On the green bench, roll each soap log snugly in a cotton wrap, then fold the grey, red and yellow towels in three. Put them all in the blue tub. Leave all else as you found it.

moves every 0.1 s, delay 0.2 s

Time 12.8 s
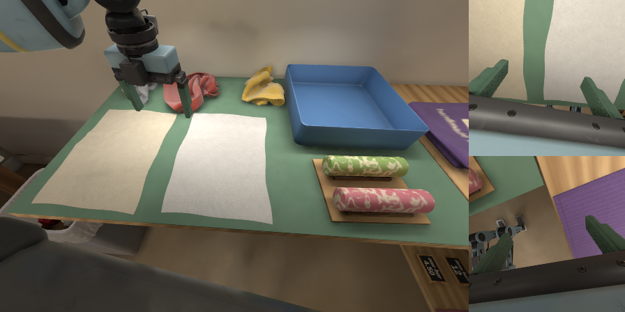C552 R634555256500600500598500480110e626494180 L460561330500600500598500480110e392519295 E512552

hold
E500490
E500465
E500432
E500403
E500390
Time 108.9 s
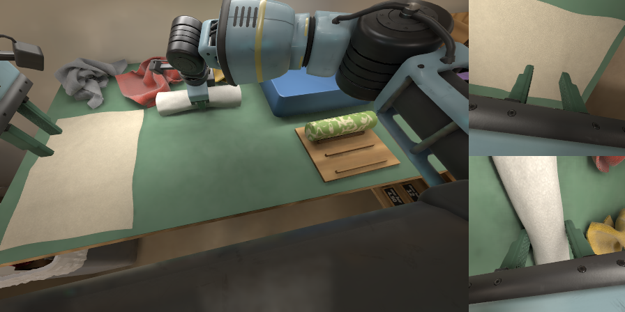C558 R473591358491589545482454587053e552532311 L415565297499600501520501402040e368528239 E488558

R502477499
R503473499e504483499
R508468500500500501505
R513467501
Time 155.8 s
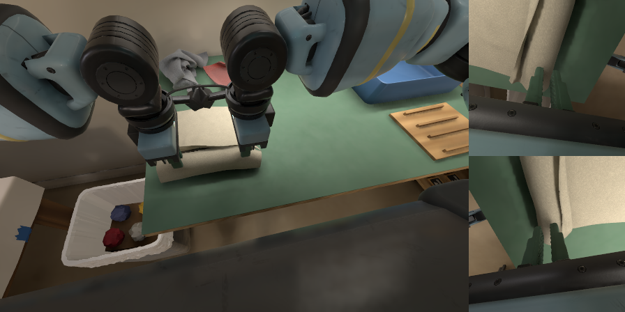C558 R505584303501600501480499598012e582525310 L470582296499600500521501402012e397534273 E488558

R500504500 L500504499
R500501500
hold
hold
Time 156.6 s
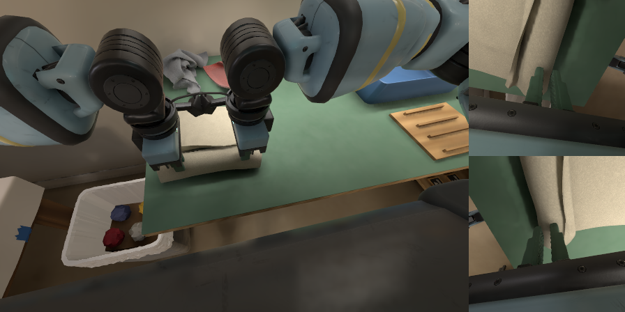C558 R505585303500600501480499598012e582526310 L470584296500600501521501402012e397534273 E488558

hold
R500501500 L500501500
L500502500
L499502501
R499501503 L499502503
R499501506 L499501506
R498501508 L498501508
R498501510 L497501511
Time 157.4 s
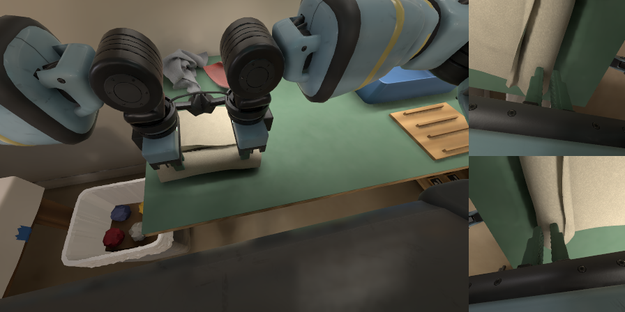C558 R505585304500600501480499598012e582526310 L470584297500600501521501402012e397534273 E488558

R498501512 L497502512
R498501512 L498502512
R498501512 L498501512
R497501512 L497501512
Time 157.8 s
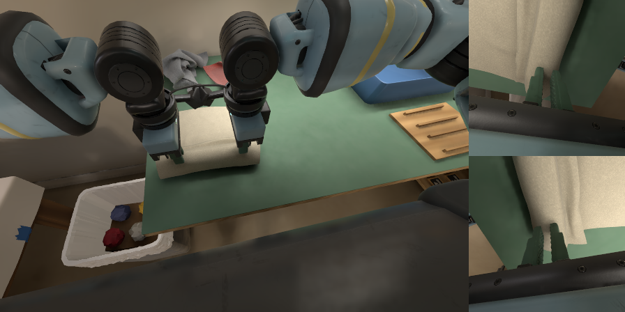C558 R504585308500600501480499598012e581526310 L469584302500600500521501402012e398535273 E488558

R497501513 L497501512
R498501512 L498501512
R498501512 L498502512
R498501512 L497502512
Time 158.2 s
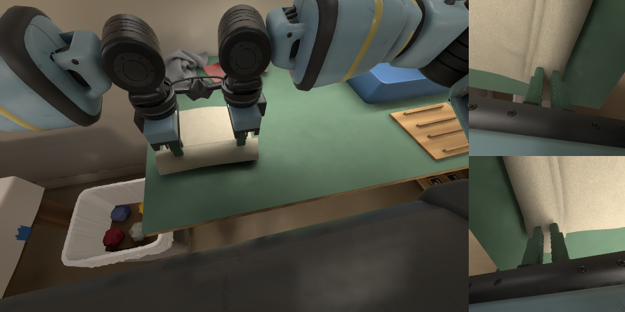C558 R503585314500600501480499598012e580527311 L467584307500600500521500402012e399535274 E488558

R498501512 L497502512
R497502512 L497501513
R497502512 L498502512
R498502512 L498502512
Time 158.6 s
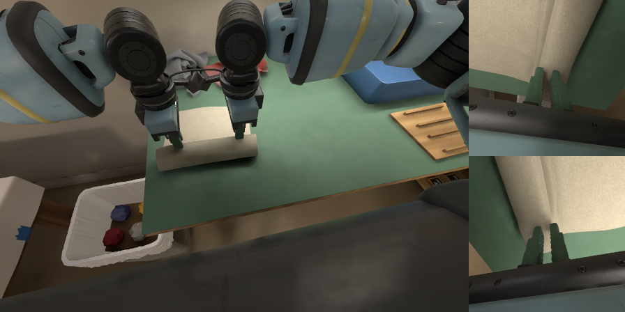C558 R502585319500600501480499598012e579528311 L466584313500600500521500402012e400535274 E488558

R498502512 L498502511
R498502511500500500500 L498503511
R498501509 L498502509
R499501507 L498501507
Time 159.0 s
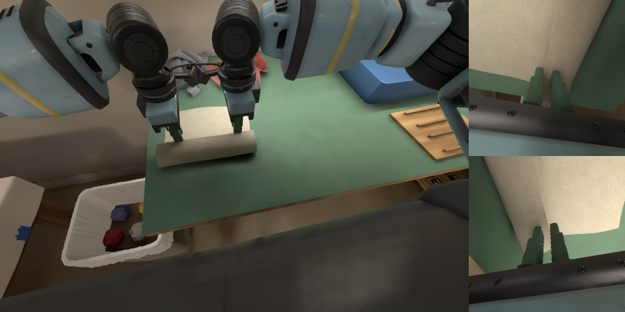C558 R501586324501600500480500598012e577529311 L465584317500600500521500402012e401536275 E488558

hold
L500500501
R499500500
hold
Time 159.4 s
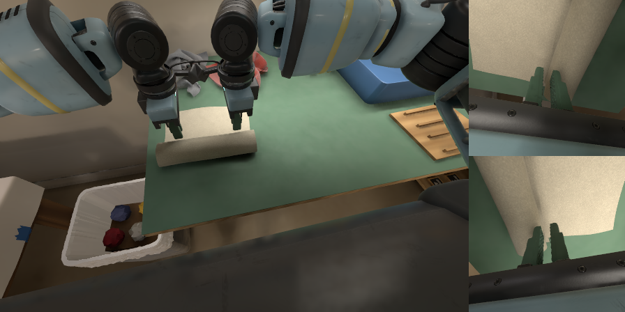C558 R501586326501600501480500598012e577529311 L465585319500600500521500402012e402536276 E488558

R500500500
R500496500 L500496500
R500492499 L500492499
R501490497 L501491497
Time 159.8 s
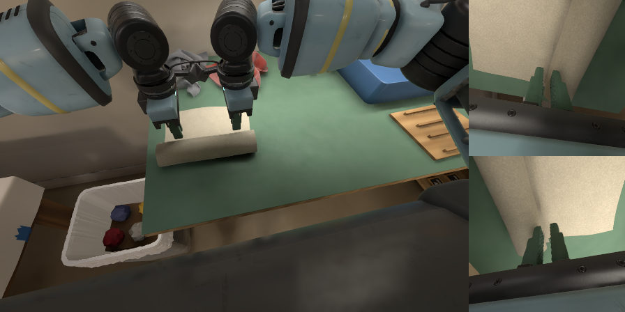C558 R501586326501600501480500598012e576529311 L465584319500600500521500402012e402536275 E488558

R502491494 L502491493
R503493489 L503493488
R503496485499500501500 L504497485
R503499483 L504500484
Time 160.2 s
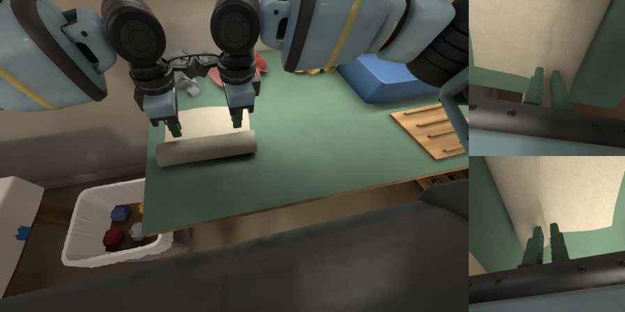C558 R501582323501600501480499598012e578527311 L466581316500600501521501402012e401534275 E488558

R504501484 L504501484
R504503484 L504502484
R503504485e505498499 L503503486
R502506491 L502505491
